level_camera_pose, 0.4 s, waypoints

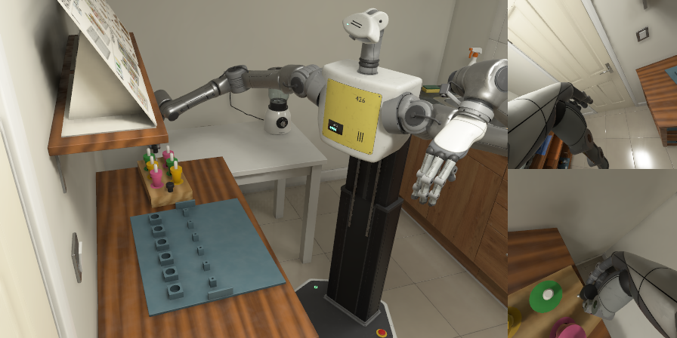R -427 915 1810, 18 97 -16, -72 25 64, 26, tips 15 30 134, 26 73 135, 7 72 135, -11 47 60. L 384 474 786, 0 100 0, 73 0 68, 104, tips 9 10 133, 25 -112 135, 7 -113 135, -11 -113 131. Base. Camera 1901, 1 49 87, 100 -2 0
R393729703518597484428525564026t500500500i500500500m500500500r500500500 L596619447500600500573500568104t500500500i500500500m500500500r500500500 B500500500

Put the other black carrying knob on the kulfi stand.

R393729702518597483428525564011t501517496i498490497m500491497
